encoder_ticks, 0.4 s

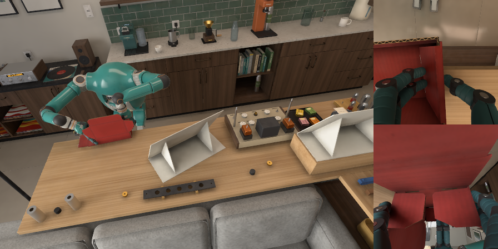R joints 95 55 -44 93 113 -70 -134, 541 -4 899, -9 76 -64, -99 -12 0, 126, tips 0 -84 141, 12 64 146, -12 67 146. L joints 133 74 -86 106 -71 90 156, 502 187 908, 0 0 -100, -10 100 0, 26, tips 0 20 144, 12 -25 147, -12 -22 147. Torso joints 326. Base. Camera 1511 638 1854, -73 -5 -68, 0 100 -7
3132,2678,1546,3108,3333,1254,527,126,0,-84,141,12,64,146,-12,67,146,3564,2887,1072,3253,1240,3068,3823,26,0,20,144,12,-25,147,-12,-22,147,326,0,0,2048

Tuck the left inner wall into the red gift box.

3133,2677,1545,3109,3332,1256,531,117,0,-81,142,12,63,146,-12,65,147,3579,2823,1044,3225,1215,3132,3852,22,0,14,141,12,-25,147,-12,-22,146,326,0,0,2048
